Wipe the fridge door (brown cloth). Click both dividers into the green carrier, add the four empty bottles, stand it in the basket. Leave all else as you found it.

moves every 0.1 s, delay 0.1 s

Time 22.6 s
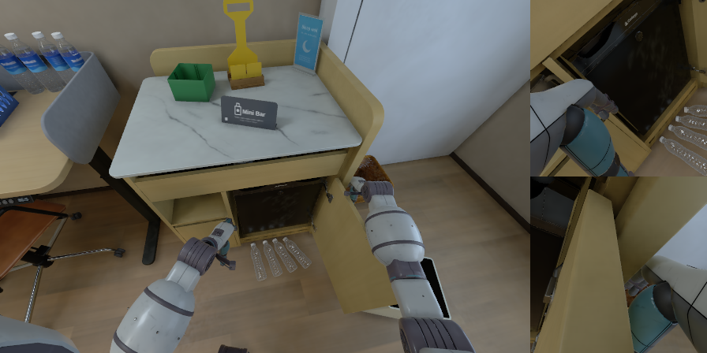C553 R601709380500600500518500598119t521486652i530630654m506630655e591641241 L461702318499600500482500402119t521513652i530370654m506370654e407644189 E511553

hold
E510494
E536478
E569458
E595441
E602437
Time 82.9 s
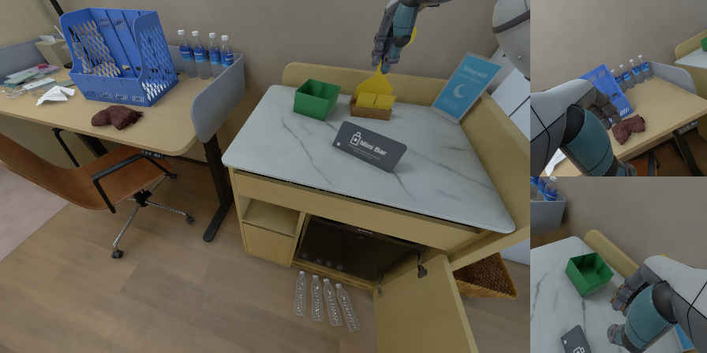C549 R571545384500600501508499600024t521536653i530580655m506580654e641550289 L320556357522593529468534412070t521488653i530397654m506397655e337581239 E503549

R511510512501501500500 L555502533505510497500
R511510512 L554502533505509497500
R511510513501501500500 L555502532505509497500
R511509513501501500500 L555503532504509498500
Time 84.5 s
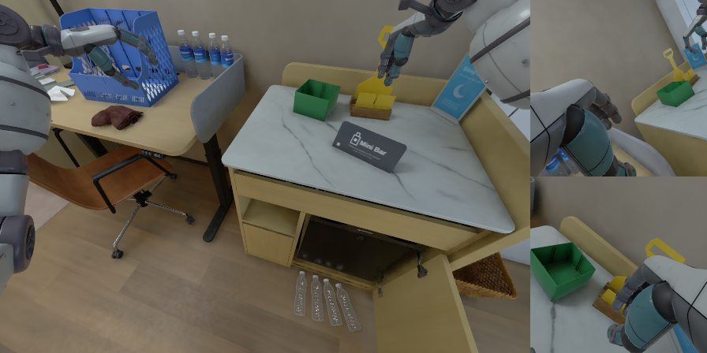C549 R589561404501600503514497599024t521536653i530580655m506580654e640557288 L409559408545584531439554442070t521488653i530397654m506397655e367593286 E503549

R511510512501501500500 L555502529503506498500
R511510512501501500500 L555503529503505498500
R511510512501501500500 L555502529503504498500
R511511511501502500500 L555502528504504498500
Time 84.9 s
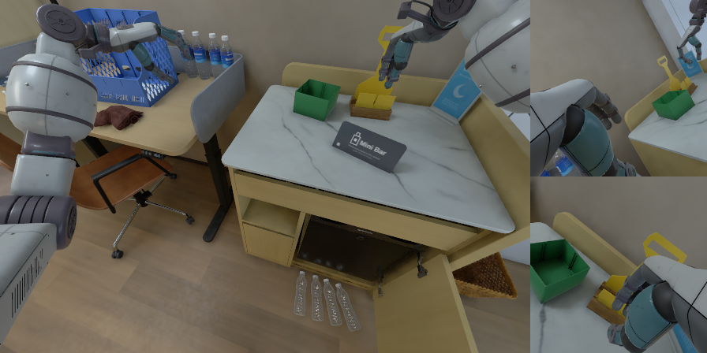C549 R593565409501600504515496599024t521536653i530580655m506580654e640559288 L431560420550581530436558450070t521488653i530397654m506397655e381593299 E503549

R512510511 L556502528504504499500
R511510511 L556503529503504499500
R512510512501501500500 L556502529502503499500
R511510512 L555503529502503499500
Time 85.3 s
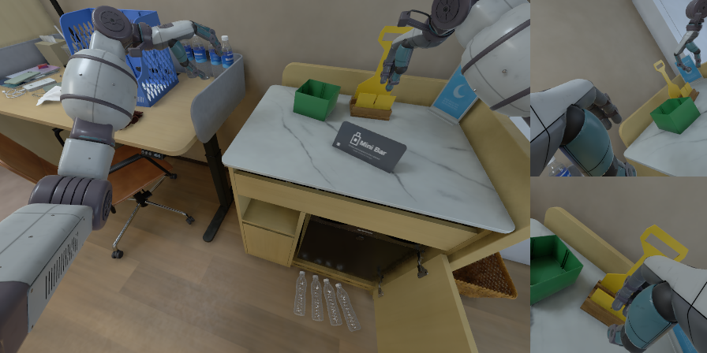C549 R597569413501600504517496598024t521536653i530580655m506580654e639560289 L454561432554579530434561456070t521488653i530397654m506397655e396591310 E503549

R511510511501501500500 L555503529503502499500
R511510511501501500500 L555503528503502499500
R511511512501502499500 L556503528502502500500
R511511512 L555503529502502500500
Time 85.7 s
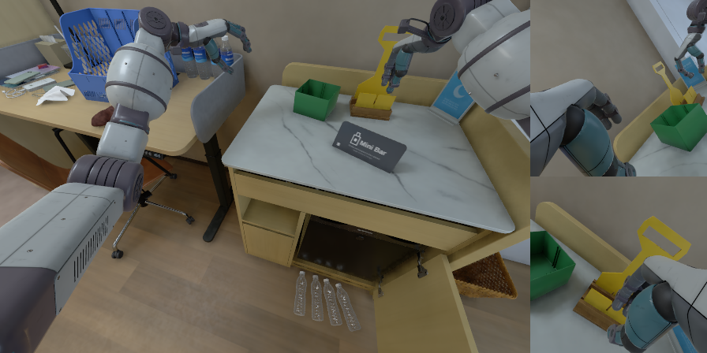C549 R602573418501600505518495598024t521536653i530580655m506580654e638562289 L477562443556577529433563461070t521488653i530397654m506397655e413586320 E503549

R510511512501501500500 L555503529
R511510511501501500500 L555504529502501500500
R511510511e499500501 L556503529
R511509511502501500500 L552502527501501500500
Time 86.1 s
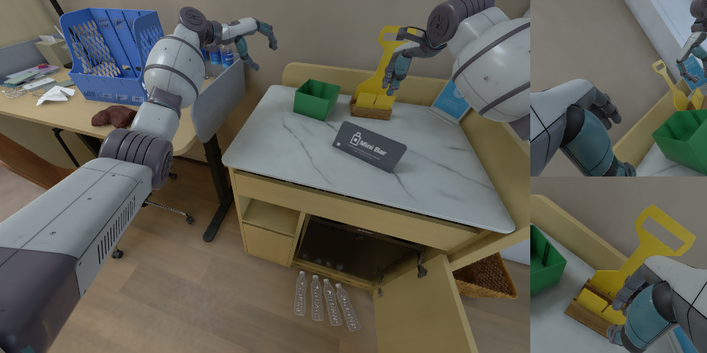C549 R606578423501600505520494598024t521536653i530580655m506580654e636563291 L499564455557577529432564464070t521488653i530397654m506397655e431575328 E503549

R507506507501501500500 L533502517501500500500
L512500507
hold
hold
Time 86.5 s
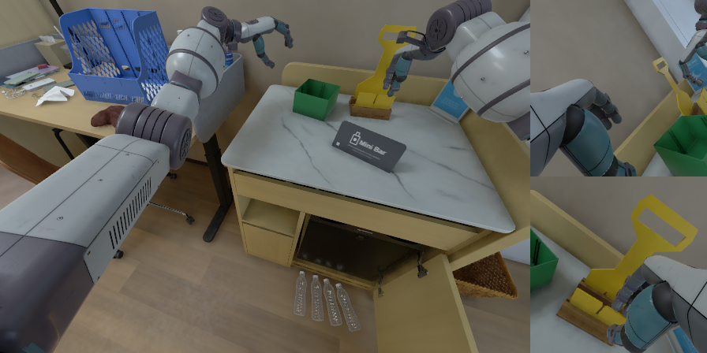C549 R609580425501600506521494598024t521536653i530580655m506580654e635562291 L511564461557577529432564465070t521488653i530397654m506397655e443563332 E503549

hold
hold
R502501500
R502501500 L501501501
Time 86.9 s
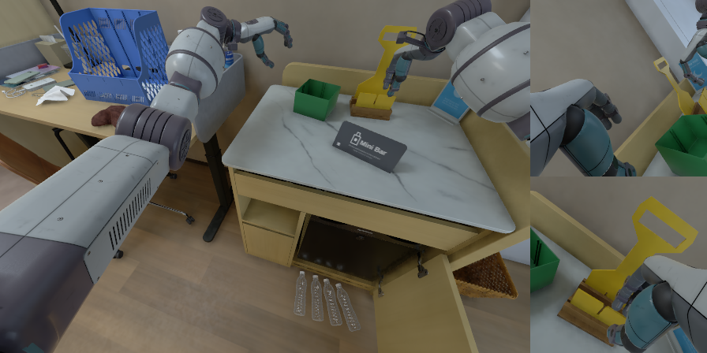C549 R609580425501600506521493598024t521536653i530580655m506580654e636562291 L511564461557577529432564465070t521488653i530397654m506397655e443564332 E503549

R502500500 L501500501
L501500501
hold
hold
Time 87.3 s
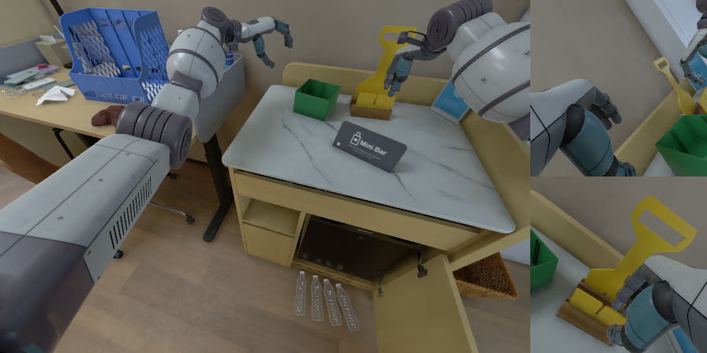C549 R609580425501600506521493598024t521536653i530580655m506580654e636563291 L511564462557577529432564465070t521488653i530397654m506397655e444563332 E503549

hold
R504509513501498500500
R507518525501495499500
R506528525
R503530515500497500500
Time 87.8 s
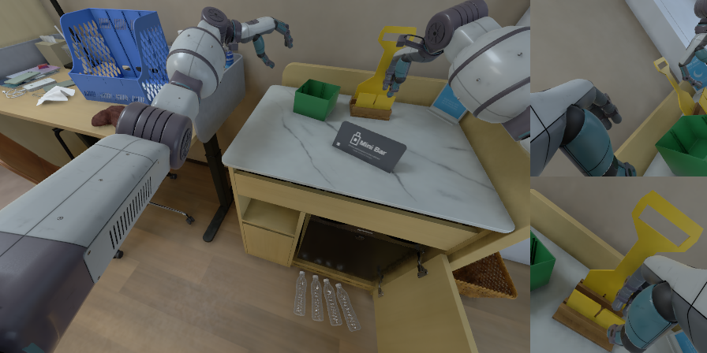C549 R611583430501600507518493598024t521536653i530580655m506580654e633563294 L511564462557576530432564465070t521488653i530397654m506397655e444563333 E503549

R501528505
R501520500
R501510499
R500505500
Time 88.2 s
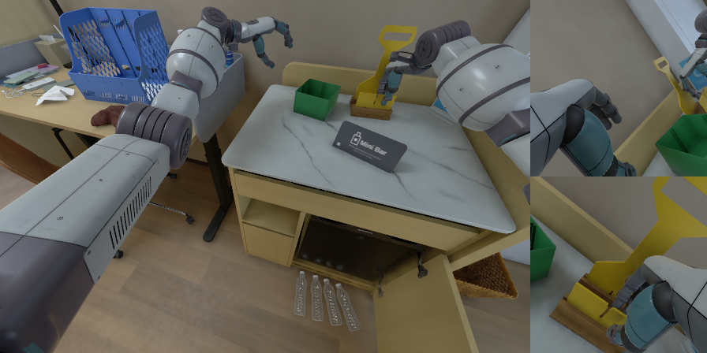C549 R612593434501600507515493599024t521536653i530580655m506580654e631567295 L511564462557577529432564465070t521488653i530397654m506397655e444563332 E503549

hold
hold
hold
hold
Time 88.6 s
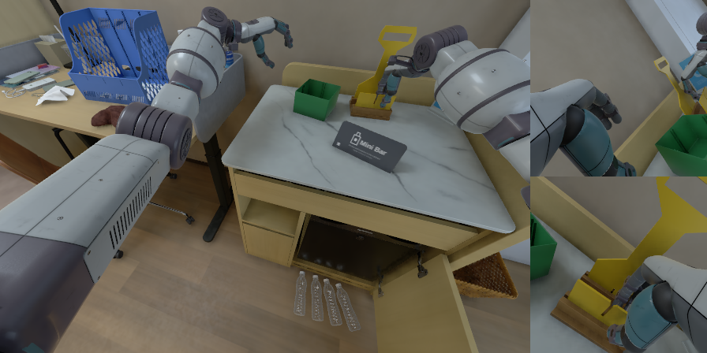C549 R612595434501600507515493599024t521536653i530580655m506580654e631568294 L511564462557577529432564465070t521488653i530397654m506397655e444563332 E503549

hold
R499498499
hold
hold
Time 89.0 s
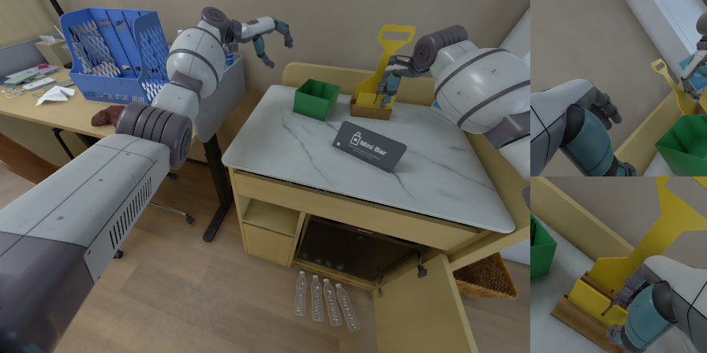C549 R611595434501600507515493599024t521536653i530580655m506580654e631568294 L511564462557577529432564465070t521488653i530397654m506397655e444563332 E503549

hold
Ri500498500m500499500
Rt500504500i500494500m500495500
hold
Ri500494500m500495500
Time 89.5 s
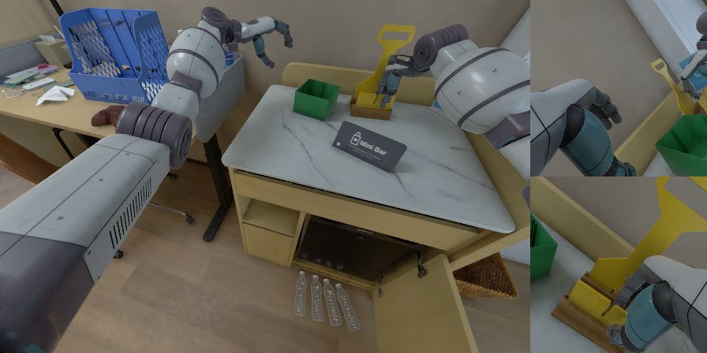C549 R611594434501600507515493599019t521537653i530577655m506577654e631568294 L511564462557577529432564465070t521488653i530397654m506397655e444563332 E503549

Rt500503500i500494500m500495500
Rt500503500i500494499m500495500
Rt500503500i500494499m500495500
Rt500503500i500494500m500495500
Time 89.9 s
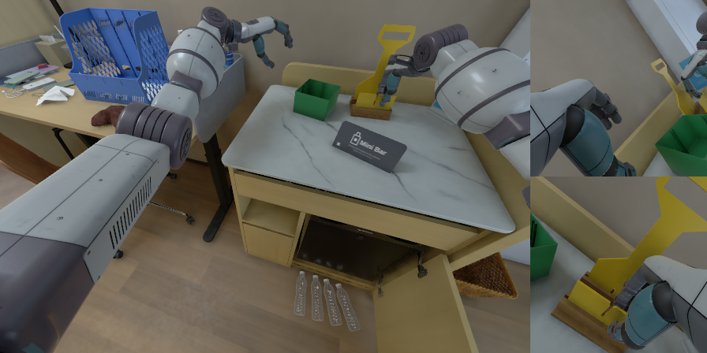C549 R611594434501600507515493599008t521541653i530570655m506571654e631568294 L511564462557577529432564465070t521488653i530397654m506397655e444563332 E503549

Rt500503500m500495500
Rt500504500i500501500m500495500
Rt500504500i500502499
Rt500501500m500499500
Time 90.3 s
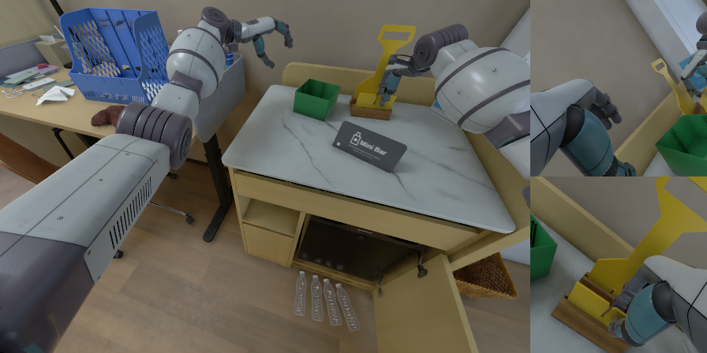C549 R611594434501600507515493599002t522545653i530568655m506566655e631568294 L511564462557577529432564465070t521488653i530397654m506397655e444563332 E503549

Rt500506498i500491498m500497498
Rt501514495i499485496m500494497
Rt502522492i499481494m501491496
Rm501492496
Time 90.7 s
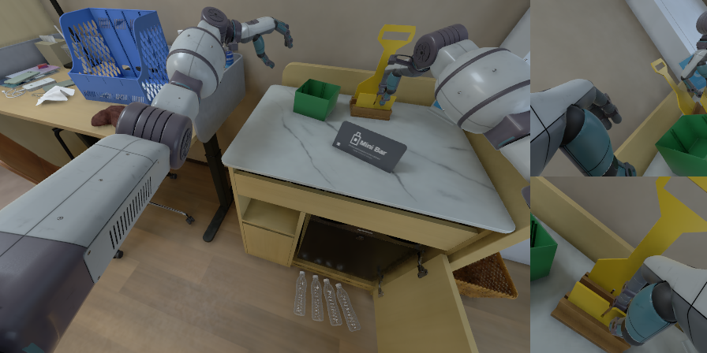C549 R611594434501600507515493599000t522546653i530566655m506565654e631568294 L511564462557577529432564465070t521488653i530397654m506397655e444563332 E503549

hold
Rt502522492
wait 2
R500488500e501492501
R499476500e501487503
R496465498500501500500e501484504
R489466495500502500500 L500500499
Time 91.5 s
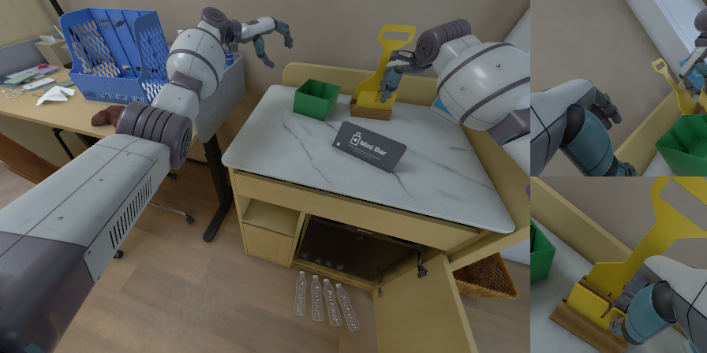C549 R611590434501600507516493599000t522546653i529565655m506564654e631565295 L511565462557577529432564465070t521488653i530397654m506397655e444563332 E503549

R475465490500504500500
R461469486500506500500
R452471488500508500500
R449474495499508500500e482490519
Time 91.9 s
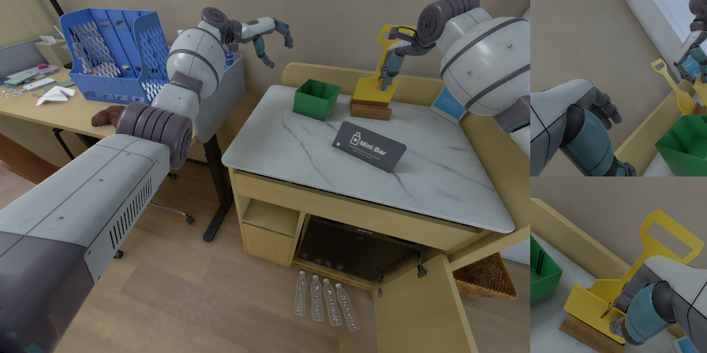C549 R602577430501600508521492597000t521546653i529565655m506565654e631562296 L511565462557577529432564465070t521488653i530397654m506397655e444563332 E503549

R447477506499508500500e472487527
R447481515499507499500e464486531
R447487523499507499500e457487533
R448492526499507500500e453487533
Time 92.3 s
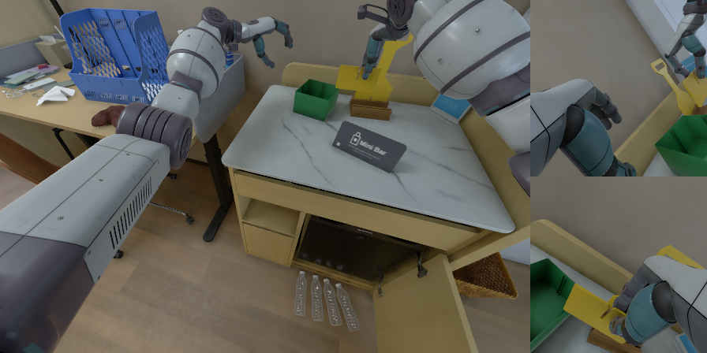C549 R582567431502600507532492595000t521546653i529565655m506565654e621557306 L511564462557577529432564465070t521488653i530397654m506397655e444563332 E503549

R447497524500509500500e452490530
R449499519500510500500e453491526
R461508513500508499500
R478514509
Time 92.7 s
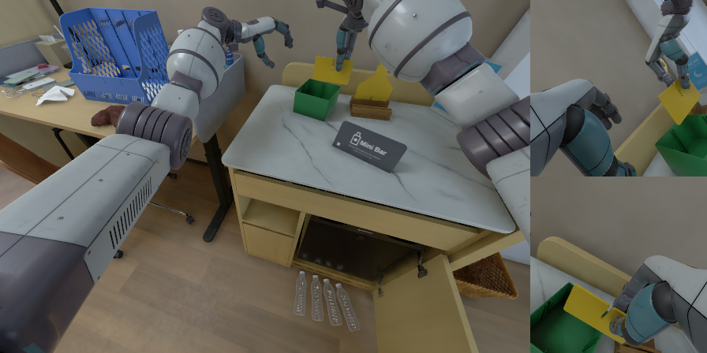C549 R561565440503600506543494590000t521546653i529565655m506565654e602553318 L511565462557577529432564465070t521488653i530397654m506397655e444563332 E503549

R493513504501502500500
R499506501
hold
hold
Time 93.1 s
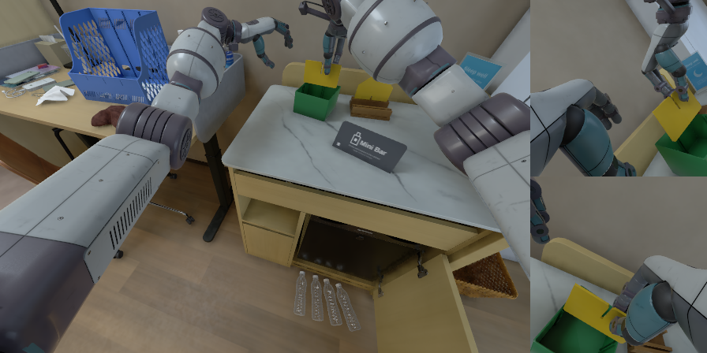C549 R555569442503600506547493588000t521546653i529565655m506565654e596554320 L511565462557577529432564465070t521488653i530397654m506397655e444563332 E503549

hold
hold
hold
R500501501
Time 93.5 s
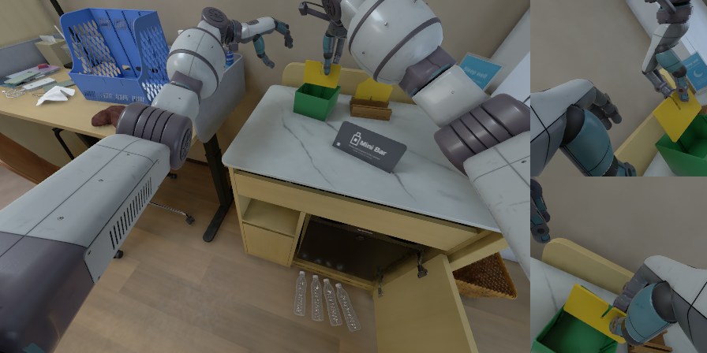C549 R555569442503600506547493588000t521546653i529565655m506565654e597554320 L511564462557576530432564465070t521488653i530397654m506397655e444563332 E503549

hold
hold
hold
R501503501500501500500
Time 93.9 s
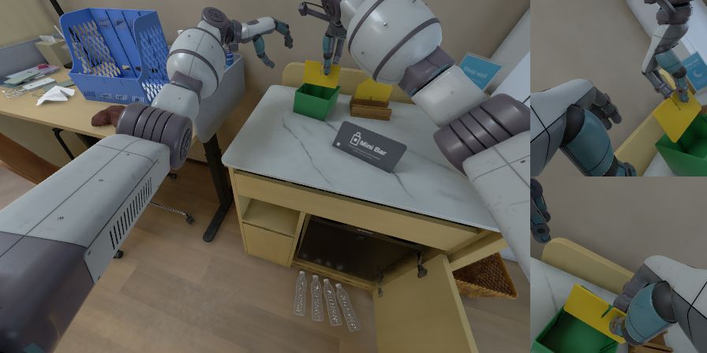C549 R555569443503600506547493588000t521546653i529565655m506565654e596554320 L511564462557577529432564465070t521488653i530397654m506397655e444563332 E503549

R503505503501502501500
R503507504501502502500
R503507504501502503500
R502505503
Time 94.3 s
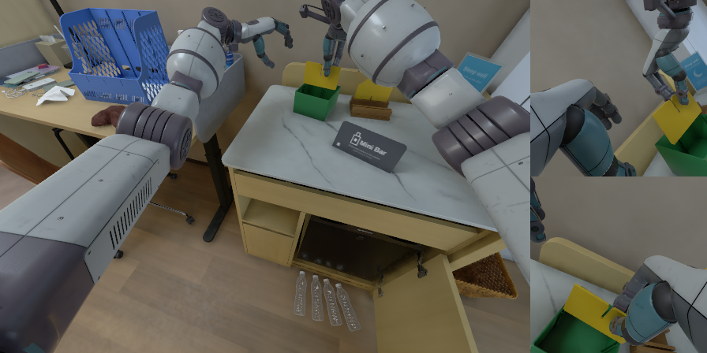C549 R556571444502600507549493587000t521546653i529565655m506565654e596555320 L511565462557577529432564465070t521488653i530397654m506397655e444563332 E503549

Rt503522492i499483493m500494497
hold
hold
hold
hold
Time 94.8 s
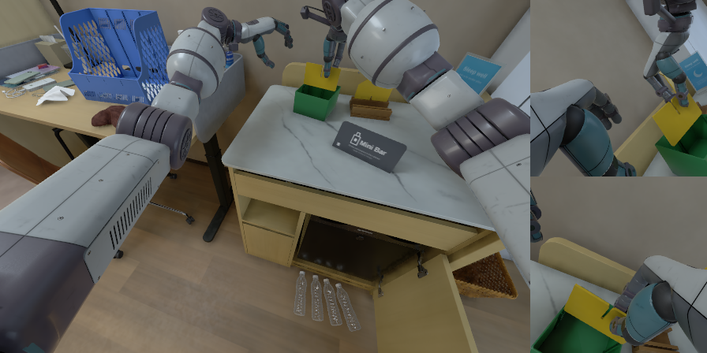C549 R556572444501600507549493587000t521546653i528565655m506565654e596556320 L511564462557577529432564465070t521488653i530397654m506397655e444563332 E503549

R500504500
R500508500
R500512500
R500511500501500500500
R500508500
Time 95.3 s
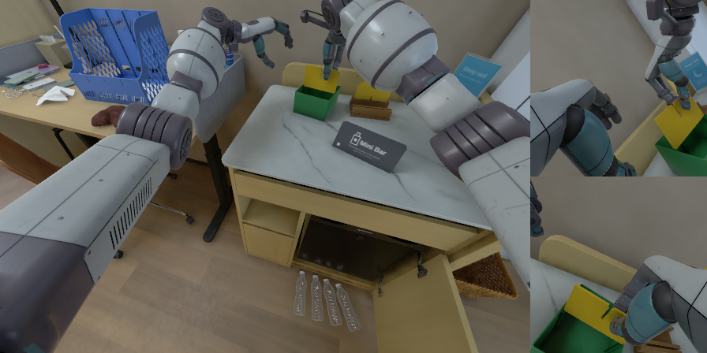C549 R556575444501600507549493587000t521546653i528565655m506565654e596557320 L511564462557577529432564465070t521488653i530397654m506397655e444563332 E503549

hold
hold
hold
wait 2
R500499500
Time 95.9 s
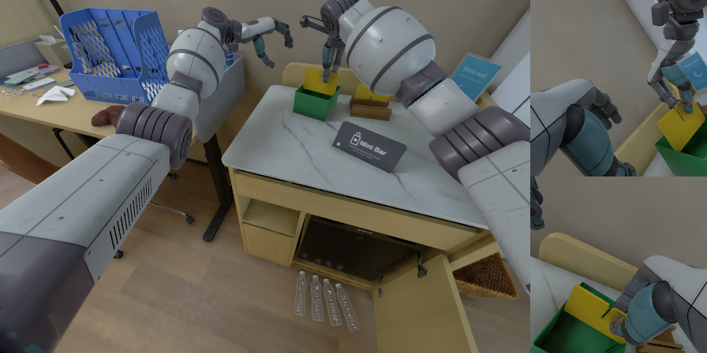C549 R556577444501600508549493587000t521546653i528565655m506565654e597559319 L511564462557577529432564465070t521488653i530397654m506397655e444563332 E503549

hold
hold
hold
R499512500
R499524500500500501500
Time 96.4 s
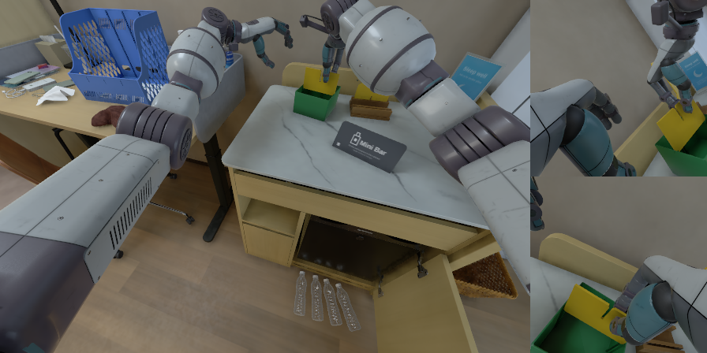C549 R556577444501600508549492587000t521546653i528565655m506565654e597559319 L511564462557577529432564465070t521488653i530397654m506397655e444563332 E503549

R500532499e503513497
R501529500
R500527500
R499525499
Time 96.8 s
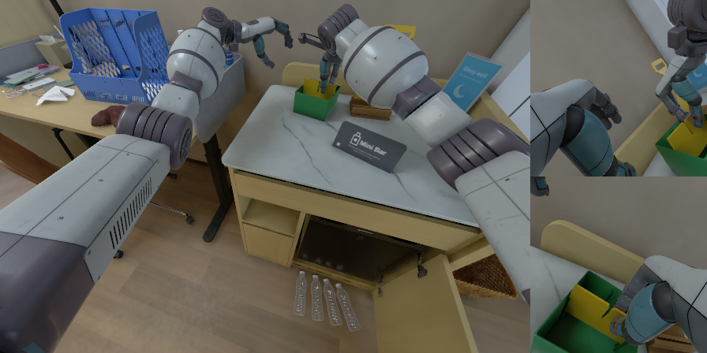C549 R556589444500600508549493587000t521546653i528565655m506565654e597564318 L511565462557577529432564465070t521488653i530397654m506397655e444563332 E503549

R499519499
R500513500
R500506500
Ri501482492m500495498
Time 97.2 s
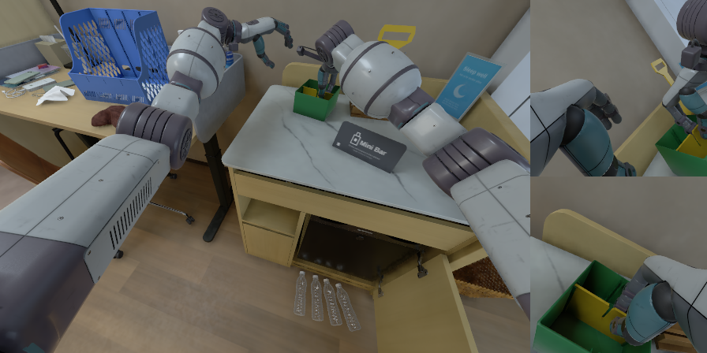C549 R556596444500600508549493587000t521546653i528565655m506565654e597568316 L511565462557577529432564465070t521488653i530397654m506397655e444563332 E503549

R500502500499500500500
hold
hold
Rt502511497i501491497m500497499
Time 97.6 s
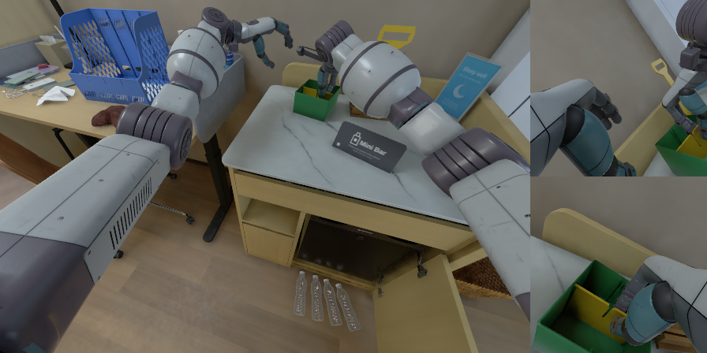C549 R556596444500600508549493587000t521546653i528565655m506565655e597568317 L511565462557576530432564465070t521488653i530397654m506397655e444563332 E503549

Rt501500500i500499500m501500500
Rt500499500i500501500m500501500
hold
Rt500500499i500501500m500501500
Rt500499500m500502500
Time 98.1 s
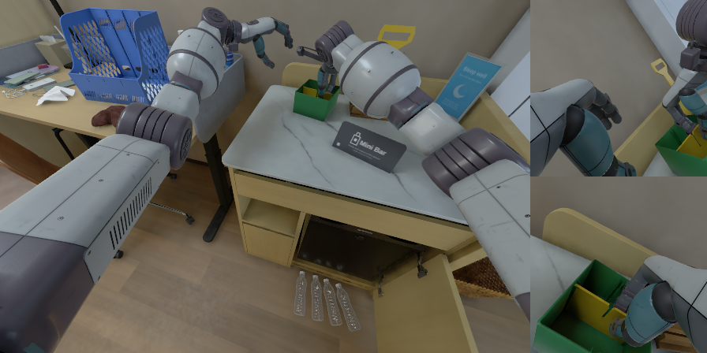C549 R556596444500600508549494587002t521544653i528566655m506566655e597568317 L511565462557577529432564465070t521488653i530397654m506397655e444563332 E503549

Rt500496500i499505500m500506500
Rt500491500i500513499m500511500
Rt500489500i501516500m500512500
Rt501493500i502510500
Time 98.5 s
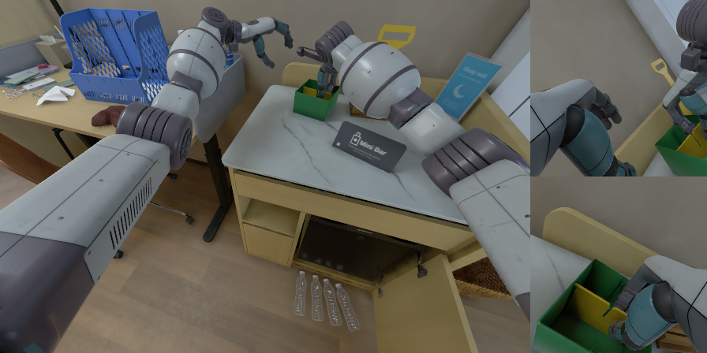C549 R556596444500600508549494587015t521539653i528574655m506574655e597568317 L511564462557577529432564465070t521488653i530397654m506397655e444563332 E503549

Rt501498500i502503500
Rt500502501
Rt500502500
hold
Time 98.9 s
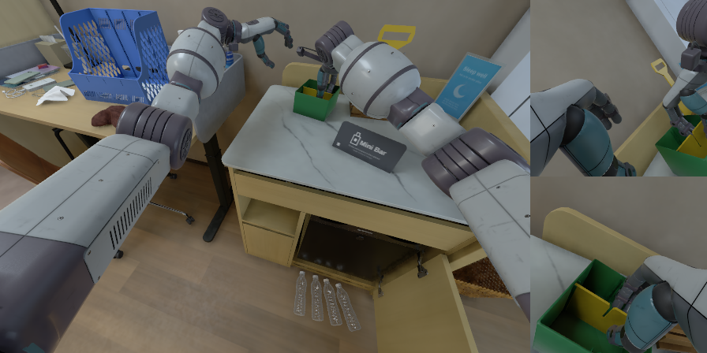C549 R556596444500600508549494587025t521535653i530581655m506580655e597568317 L511565462557577529432564465070t521488653i530397654m506397655e444563332 E503549

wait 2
R500494500
R500482500
R501470500
R503464501e501480505
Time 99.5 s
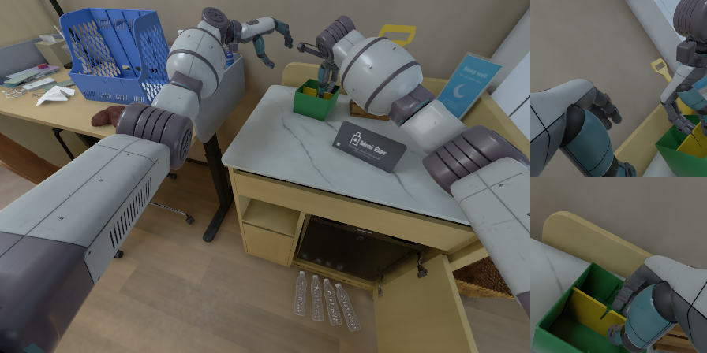C549 R556592444500600508549494587024t521536653i530580655m506580655e597567317 L511565462557577529432564465070t521488653i530397654m506397655e444563332 E503549

R508461504500498498500e501475506
R517456508499495496500e501470506
R524453511498494495500e500468505
R529452511498494494500e500467505
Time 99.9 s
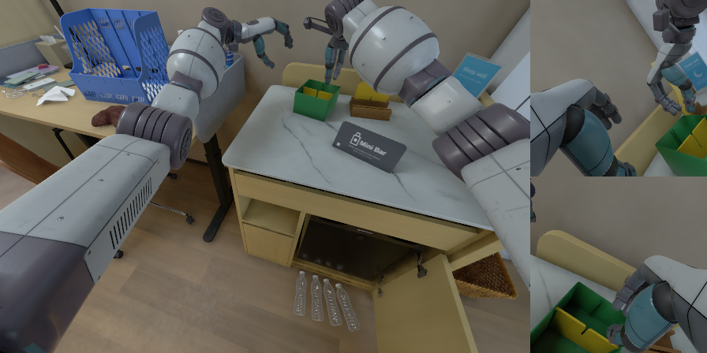C549 R561575447503600507545493589024t521536653i530580655m506580655e597558319 L511565462557576530432564465070t521488653i530397654m506397655e444563332 E503549

R529454511499494494500e499467505
R529453511499493494500
R528452511499493494500
R527452510500493494500
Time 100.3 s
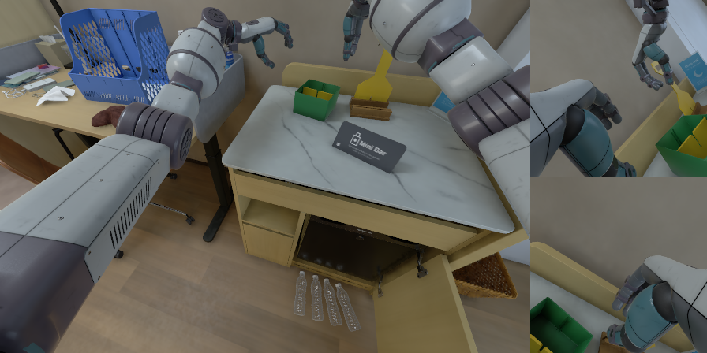C549 R573556451510599505536492593024t521536653i530580655m506580655e597544321 L511565462557576530432564465070t521488653i530397654m506397655e444563332 E503549

R528453510500494494500
R532455508499494493500
R538461504499494493500
R545470499498494494500
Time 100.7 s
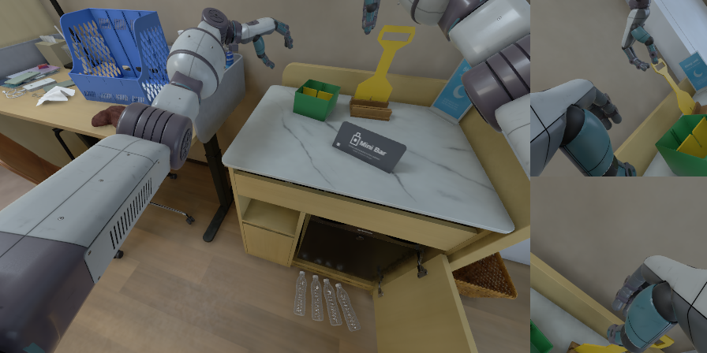C549 R585538454519598504527491596024t521536653i530580655m506580655e593530323 L511565462557576530432564465070t521488653i530397654m506397655e444563332 E503549

R552482494497495494500
R555492491497496495500e519489492
R544498492498498496500e519493492
R524500495499499498500e511497496
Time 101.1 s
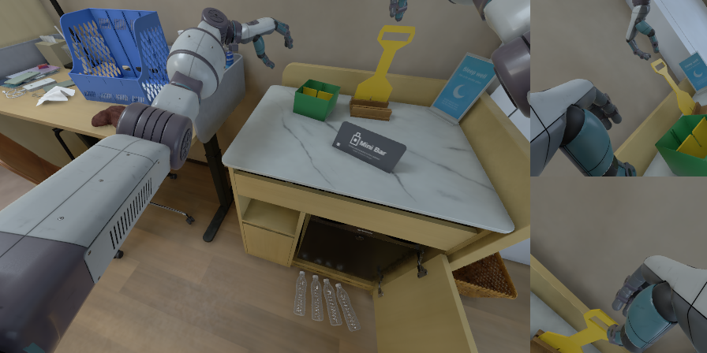C549 R606531452526597502520493598024t521536653i530580655m506580655e597522321 L511565462557576529432564465070t521488653i530397654m506397655e444563332 E503549

hold
hold
hold
hold
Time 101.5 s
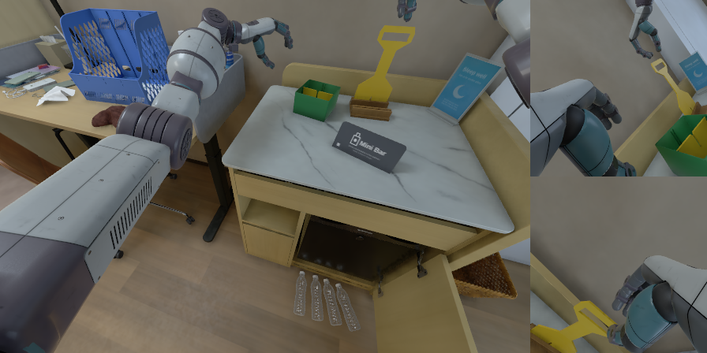C549 R609531451527596501519494598024t521536653i530580655m506580655e600522319 L511565462557576529432564465070t521488653i530397654m506397655e444563332 E503549

hold
R502501499
hold
hold
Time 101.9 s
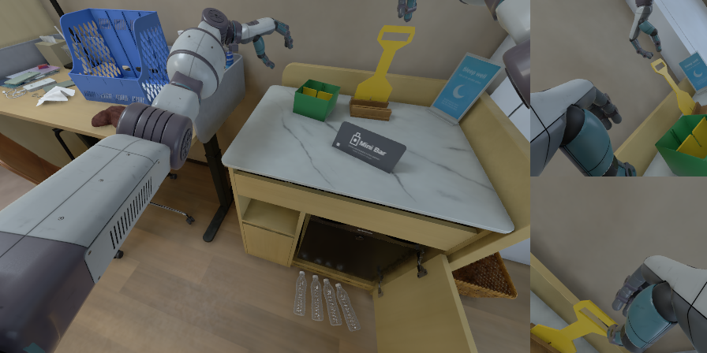C549 R610531451527596501519493598024t521536653i530580655m506580655e600522319 L511565462557577529432564465070t521488653i530397654m506397655e444563332 E503549

R500500501
hold
R500500500
R500502500
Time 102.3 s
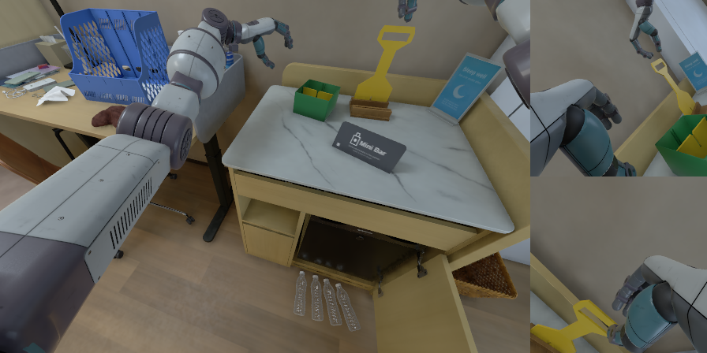C549 R610531451527596501519493598024t521536653i530580655m506580655e600522319 L511565462557577529432564465070t521488653i530397654m506397655e444563332 E503549

R499513505500501500500
R498525509500502500500
R498532508
R500531504
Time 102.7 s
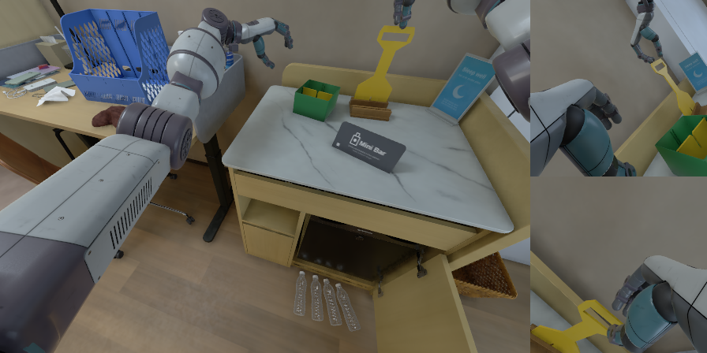C549 R609537453526596501521494598024t521536653i530580655m506580655e598524320 L511565462557576530432564465070t521488653i530397654m506397655e444563333 E503549

R501529501500500500500
R501528499
R500524499
R500519500
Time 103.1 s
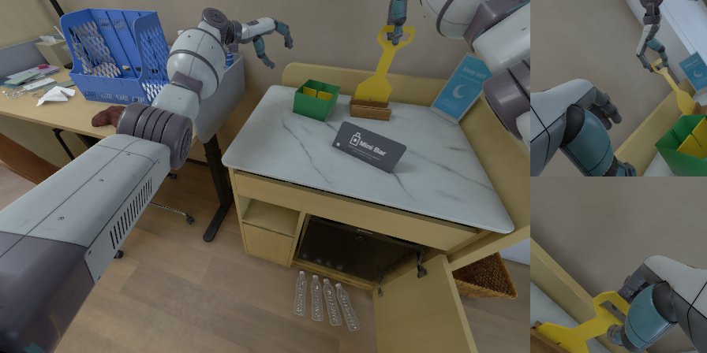C549 R609549454527596500521494598024t521536653i530580655m506580655e601532320 L511565462557576529432564465070t521488653i530397654m506397655e444563332 E503549

R499511500
hold
hold
hold
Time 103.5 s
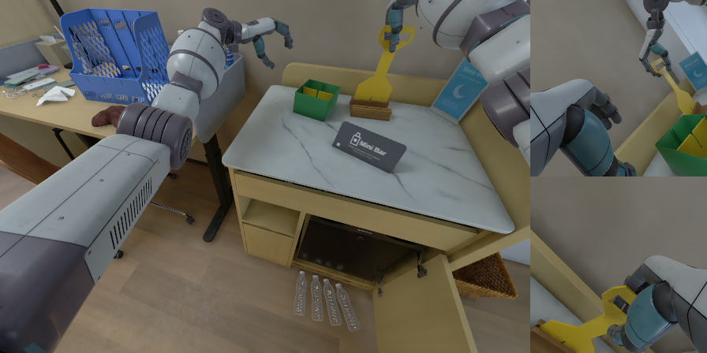C549 R609553454527596501521494598024t521536653i530580655m506580655e602535319 L511565462557577529432564465070t521488653i530397654m506397655e444563332 E503549

hold
R500500501
R499500501
hold
hold
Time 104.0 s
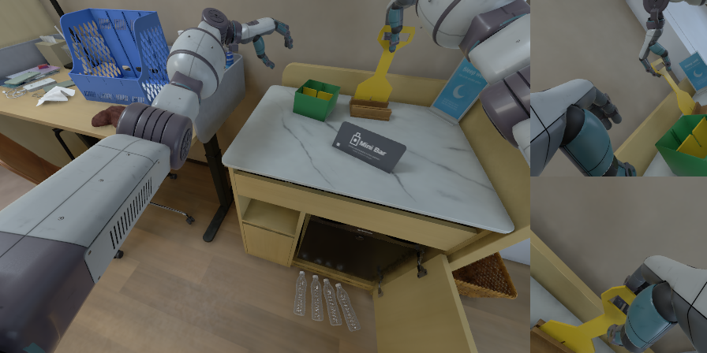C549 R609553454526596501521494598024t521536653i530580655m506580655e602535319 L511565462557577529432564465070t521488653i530397654m506397655e444563332 E503549

hold
Rt500501500i500498500m500498500
Rt500504500i500495500m500494500
Ri500495500
Rt500504500i500495500m500494500
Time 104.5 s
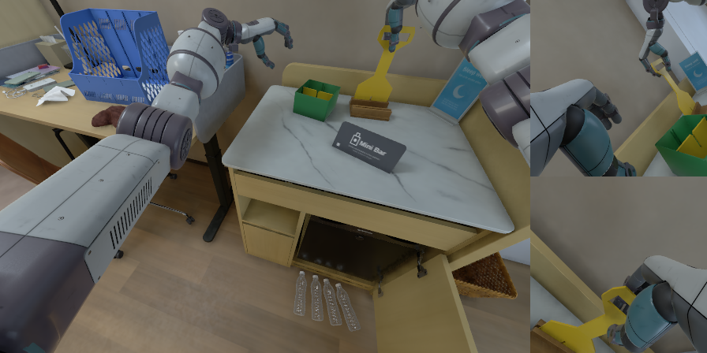C549 R609553454526596501521494598021t521537653i530579655m506578655e602535319 L511565462557577529432564465070t521488653i530397654m506397655e444563332 E503549

Rt500504500i500494500m500494500
Ri500495500m500494500
Rt500504500i500494500m500494500
Rt500504500i500494499m500494499
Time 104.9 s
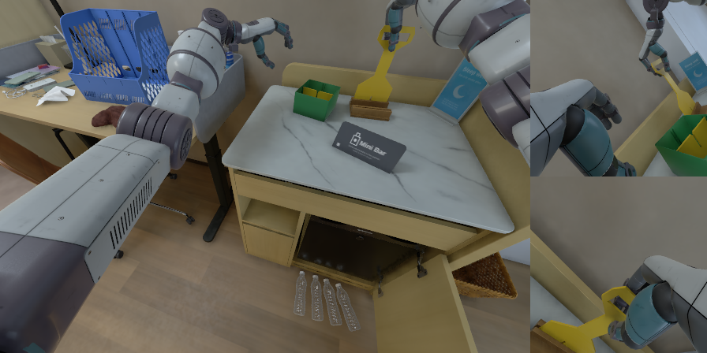C549 R609553454526596501521494598009t522542653i530572655m506570655e602535319 L511565462557577529432564465070t521488653i530397654m506397655e444563332 E503549

Rt500504500i500494499
Rt500502500i500496500
Rt501510497i500495498m500497498
Rt502521492i499488494m501493496
